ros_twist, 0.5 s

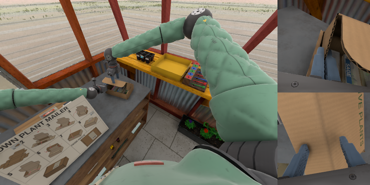R 768 39 984, -3 2 -100, 85 -53 -3, 59. L 828 129 900, 81 -47 -35, -48 -88 7, 2. Base. Head -13 47. Camera 140 -15 1480, 66 -15 -74, -22 -98 0

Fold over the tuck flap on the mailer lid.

right_twist: {linear: {x: 0.021, y: -0.011, z: -0.027}, angular: {x: -0.03, y: -0.05, z: -0.01}}
right_gripper: {position: 0.056}
left_twist: {linear: {x: 0.004, y: -0.001, z: -0.003}, angular: {x: 0.00, y: 0.00, z: 0.00}}
left_gripper: {position: 0.000}
cmd_vel: {linear: {x: 0.000, y: 0.000}, angular: {z: 0.000}}
head: {pan: 0.00, tilt: 0.00}
